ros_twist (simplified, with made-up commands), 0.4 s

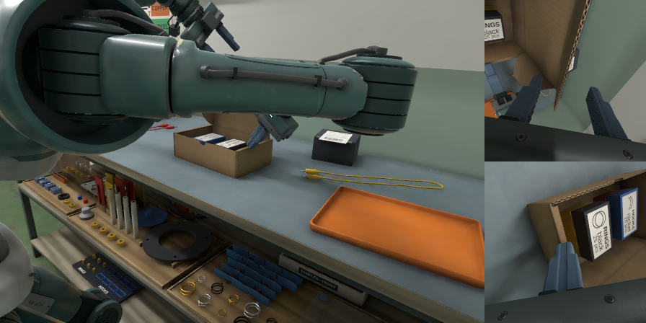R 488 -112 84, 0 59 -81, 0 81 59, 0. L 527 14 290, 64 -36 -68, 73 0 68, 56. Base. Camera -111 -560 307, 73 59 -34, 64 -77 4

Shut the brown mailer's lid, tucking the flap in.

right_twist: {linear: {x: 0.000, y: 0.000, z: 0.000}, angular: {x: 0.00, y: 0.00, z: 0.00}}
right_gripper: {position: 0.000}
left_twist: {linear: {x: 0.110, y: -0.005, z: 0.039}, angular: {x: 0.43, y: 0.74, z: 0.26}}
left_gripper: {position: 0.056}
cmd_vel: {linear: {x: 0.000, y: 0.000}, angular: {z: 0.000}}
